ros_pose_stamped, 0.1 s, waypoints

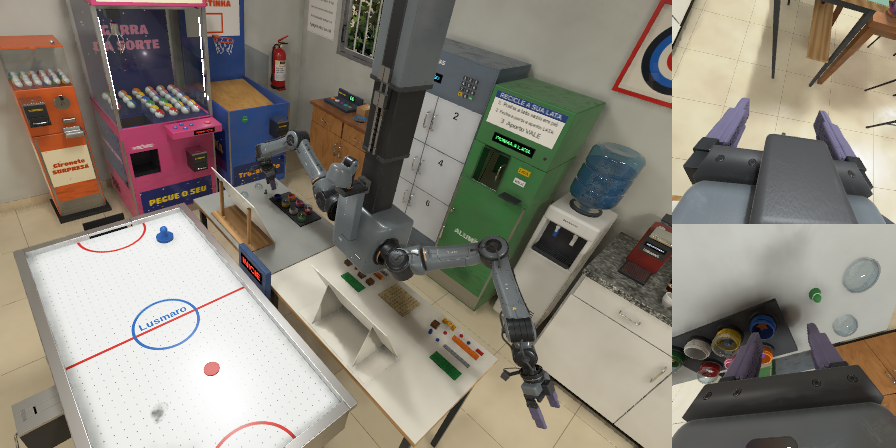R 39 -818 97, -24 2 -97, -7 -100 0, 63. L -49 892 211, -10 70 -71, 99 14 0, 94. Base. Camera 968 933 1322, -52 -61 -60, -82 56 13
right_pose: {position: {x: 0.0389, y: -0.8180, z: 0.0973}, orientation: {x: -0.992, y: 0.035, z: 0.121, w: 0.004}}
right_gripper: {position: 0.0627}
left_pose: {position: {x: -0.0494, y: 0.8923, z: 0.2113}, orientation: {x: -0.607, y: -0.698, z: -0.250, w: 0.287}}
left_gripper: {position: 0.0940}
base: {forward: 0.0000, left: 0.0000, turn_left: 0.000}

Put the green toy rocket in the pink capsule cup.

right_pose: {position: {x: 0.0388, y: -0.8180, z: 0.0968}, orientation: {x: -0.992, y: 0.035, z: 0.121, w: 0.002}}
left_pose: {position: {x: -0.0493, y: 0.8923, z: 0.2109}, orientation: {x: -0.610, y: -0.695, z: -0.251, w: 0.287}}
base: {forward: 0.0002, left: 0.0003, turn_left: 0.000}
